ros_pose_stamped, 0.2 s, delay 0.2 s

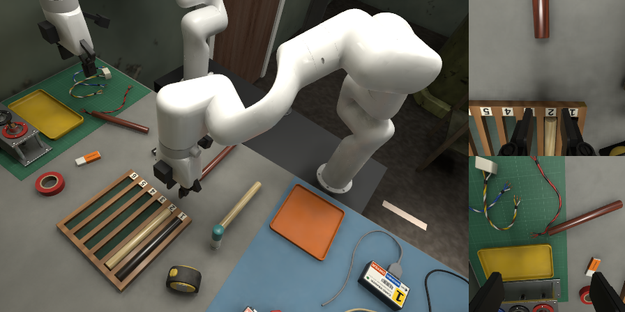R 491 -355 189, 0 0 -100, 0 100 0, 89. L 533 49 86, 1 0 -100, -3 100 0, 31. Camera 805 327 705, -55 -30 -78, -62 77 14
right_pose: {position: {x: 0.4905, y: -0.3547, z: 0.1890}, orientation: {x: 0.000, y: -1.000, z: 0.000, w: 0.000}}
right_gripper: {position: 0.0890}
left_pose: {position: {x: 0.5329, y: 0.0489, z: 0.0860}, orientation: {x: -0.013, y: 1.000, z: -0.002, w: 0.004}}
left_gripper: {position: 0.0309}

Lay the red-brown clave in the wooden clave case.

right_pose: {position: {x: 0.4904, y: -0.3548, z: 0.1889}, orientation: {x: 0.000, y: -1.000, z: 0.001, w: 0.000}}
left_pose: {position: {x: 0.4242, y: 0.0408, z: 0.0834}, orientation: {x: -0.019, y: 1.000, z: 0.001, w: 0.000}}
